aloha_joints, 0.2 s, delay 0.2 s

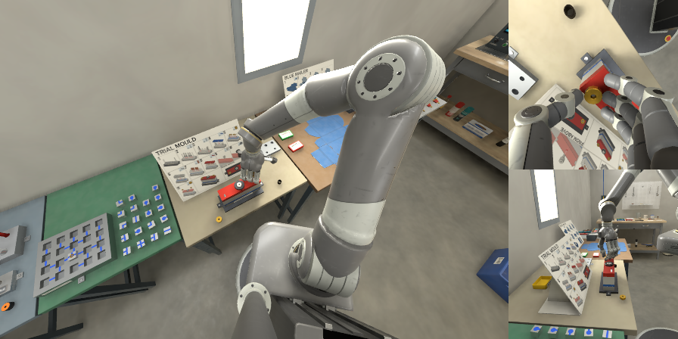R joints 7 32 48 125 -51 46 -118, 416 245 141, 0 0 -100, -100 10 0, 29, tips 0 -28 176, 30 25 178, 0 24 178, -30 25 178. Torso joints 865. Base. Camera 7 169 859, 51 9 -85, 17 -99 0
[0.125, 0.567, 0.839, 2.175, -0.891, 0.794, -2.058, 0.19, 0.000, -0.028, 0.176, 0.030, 0.025, 0.178, 0.000, 0.024, 0.178, -0.030, 0.025, 0.178, 0.865, 0.000, 0.000, 0.000]

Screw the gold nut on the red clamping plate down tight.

[0.231, 0.660, 0.982, 2.174, -1.074, 0.880, -2.636, 0.07, 0.000, -0.019, 0.174, 0.030, 0.020, 0.177, 0.000, 0.019, 0.177, -0.030, 0.020, 0.177, 0.866, 0.000, 0.000, 0.000]
